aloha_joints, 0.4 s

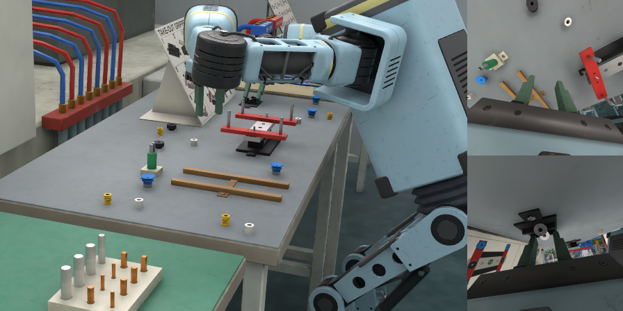R joints 107 42 -93 54 -40 83 -103, 586 -265 26, -20 74 -64, -96 -26 0, 31. L joints 128 69 -90 129 97 -94 32, 393 299 133, 0 0 -100, -48 -88 0, 42. Torso joints 366. Base. Camera -472 1680 581, 47 -82 -32, -86 -51 6
[2.229, 1.203, -1.569, 2.258, 1.695, -1.638, 0.559, 0.38, 1.875, 0.736, -1.624, 0.944, -0.703, 1.447, -1.799, 0.29, 0.366, 0.000, 0.000, 0.000]

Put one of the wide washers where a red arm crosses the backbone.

[2.228, 1.204, -1.569, 2.258, 1.695, -1.638, 0.559, 0.38, 1.871, 0.735, -1.624, 0.950, -0.705, 1.439, -1.797, 0.29, 0.366, 0.000, 0.000, 0.000]
